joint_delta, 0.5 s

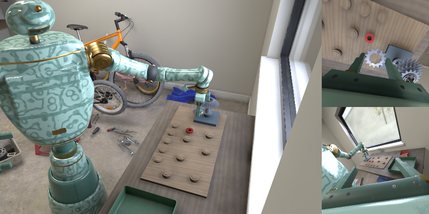R joints 22 48 -13 114 -73 73 -70, 401 -153 352, 7 99 -7, 98 -9 -19, 110. L joints -16 55 47 80 101 -133 64, 221 688 142, -3 -1 -100, -77 64 1, 59. Torso joints 438. Base. Camera 1153 25 919, -75 35 -56, 43 90 0

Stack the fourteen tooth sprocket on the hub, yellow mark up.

R501500500500500500501500 L459563550403523518826489 B500500500
